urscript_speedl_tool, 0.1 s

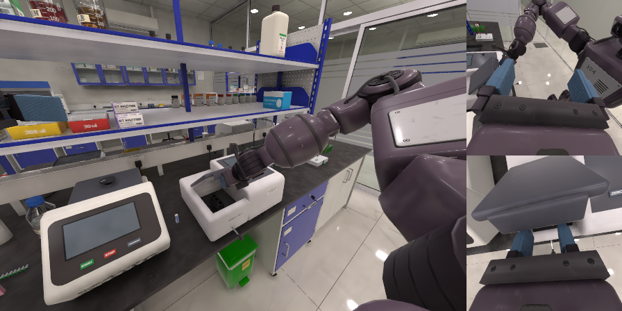R -15 328 504, -40 71 58, 83 1 55, 43. L -279 34 207, 98 7 19, 19 3 -98, 94. Camera 1384, 0 40 92, 100 0 0

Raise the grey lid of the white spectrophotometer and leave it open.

speedl(in_tool([0.231, 0.001, 0.008, -0.03, 0.07, 0.06]), a=5) # right
rq_move(140) # right
speedl(in_tool([0.000, 0.000, -0.001, 0.00, 0.00, 0.00]), a=5) # left
rq_move(0) # left
